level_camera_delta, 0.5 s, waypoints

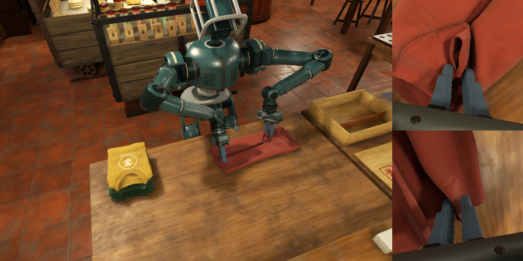R 108 866 729, 18 81 -56, 24 -59 -77, 11. L 351 860 892, 10 95 -28, -71 26 65, 14. Base. Camera 1691, -1 68 73, 100 2 0

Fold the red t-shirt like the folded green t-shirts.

R499495507511500504514 L494499505505500502510
